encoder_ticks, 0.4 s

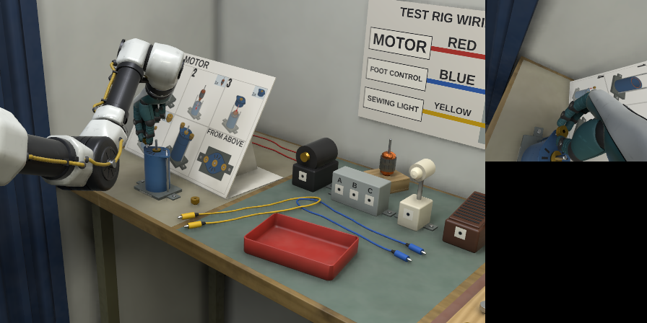R joints 59 11 65 28 -91 -31, 672 -270 984, 0 0 -100, 85 52 0, 12, tips 13 32 124, 24 59 126, 7 60 126, -10 42 56, -22 41 51. Torso joints 329. Base. Camera -661 -599 1477, 92 7 -38, 9 -100 2
2723,2176,2789,2370,1017,1699,12,13,32,124,24,59,126,7,60,126,-10,42,56,-22,41,51,329,0,0,2048

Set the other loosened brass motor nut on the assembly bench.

2748,2174,2798,2366,985,1712,0,14,45,120,22,52,123,6,53,123,-10,43,56,-22,41,51,329,0,0,2048
